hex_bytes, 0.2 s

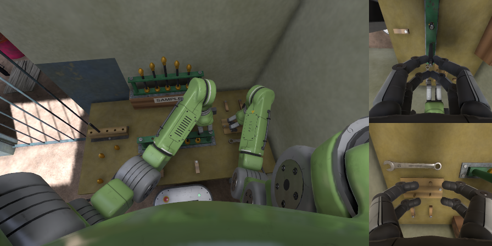R 274 766 346, 0 100 -1, -99 0 -14, 41, tips 19 -28 131, 18 29 131, -18 28 131, -18 -28 131. L 86 670 308, 14 99 1, -11 0 99, 5, tips 18 11 146, 18 -10 146, -18 -5 145, -18 5 145. Base. Camera 883, 0 90 43, 100 0 0

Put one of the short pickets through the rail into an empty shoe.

800800800800800800AD58008008008008008008008008008008008008288038F9800800800FFF800800800800800800800800800800800800800800800
